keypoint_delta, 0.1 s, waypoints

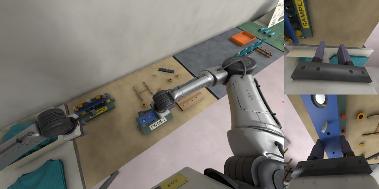R 90 548 164, -1 100 0, -51 0 86, 48. L -299 505 65, 0 100 0, 41 0 -91, 38. Base. Head -24 62. Camera 700, 0 89 46, 100 0 0

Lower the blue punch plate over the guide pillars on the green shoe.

R499544501498500507506500489 L500499500501501501500501501 B500500500 E501500
